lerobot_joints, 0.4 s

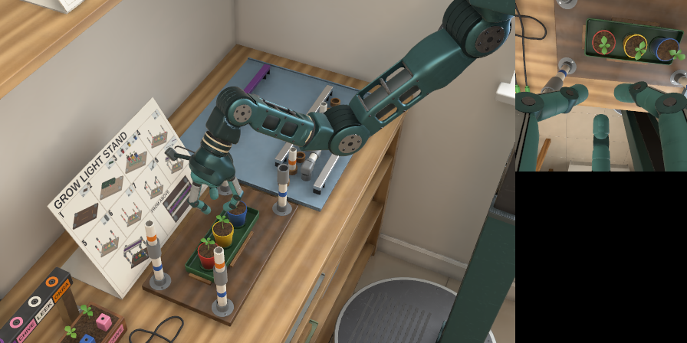R joints -43 44 80 16 -89 160, 465 405 271, -1 -1 -100, -36 -93 2, 33, tips 0 -25 152, 21 12 153, -22 13 152. Torso joints 789. Base. Camera -64 1197 1327, 33 -62 -71, -88 -47 0
{"j1.pos": -43.3, "j2.pos": 44.1, "j3.pos": 80.5, "j4.pos": 16.1, "j5.pos": -88.5, "j6.pos": 159.6, "grip.pos": 22, "thumb_x.pos": 0.0, "thumb_y.pos": -24.5, "thumb_z.pos": 152.2, "index_x.pos": 21.5, "index_y.pos": 12.4, "index_z.pos": 152.7, "middle_x.pos": -21.8, "middle_y.pos": 12.6, "middle_z.pos": 152.2, "t1.pos": 789.4, "forward.pos": 0.0, "left.pos": 0.0, "turn_left.pos": 0.0}

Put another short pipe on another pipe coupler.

{"j1.pos": -32.7, "j2.pos": 36.8, "j3.pos": 91.5, "j4.pos": 17.3, "j5.pos": -92.5, "j6.pos": 158.6, "grip.pos": 22, "thumb_x.pos": 0.0, "thumb_y.pos": -23.8, "thumb_z.pos": 152.2, "index_x.pos": 21.3, "index_y.pos": 13.0, "index_z.pos": 152.6, "middle_x.pos": -22.1, "middle_y.pos": 12.9, "middle_z.pos": 152.2, "t1.pos": 789.4, "forward.pos": 0.0, "left.pos": 0.0, "turn_left.pos": 0.0}
